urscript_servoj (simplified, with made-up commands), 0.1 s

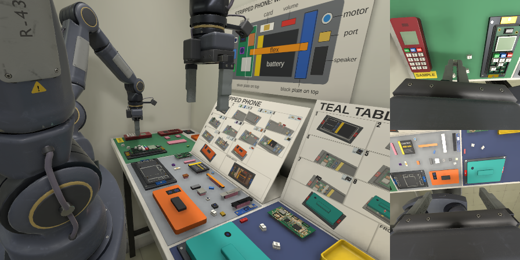R joints -20 1 7 100 -18 89 29, 338 -165 295, 0 0 -100, 0 -100 0, 110. L joints 10 14 -28 112 -14 44 -36, 335 430 64, 0 0 -100, -14 -99 0, 8. Torso joints 458. Base. Camera 114 -512 348, 48 83 -28, 87 -50 3
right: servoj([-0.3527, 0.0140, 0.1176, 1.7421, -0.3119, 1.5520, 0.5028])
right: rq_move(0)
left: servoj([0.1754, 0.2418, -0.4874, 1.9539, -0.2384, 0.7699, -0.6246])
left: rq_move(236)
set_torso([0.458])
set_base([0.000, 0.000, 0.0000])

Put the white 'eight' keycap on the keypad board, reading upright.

left: servoj([0.1521, 0.1799, -0.4069, 2.0681, -0.3332, 0.7462, -0.9046])
left: rq_move(242)
set_base([0.000, 0.000, -0.0005])
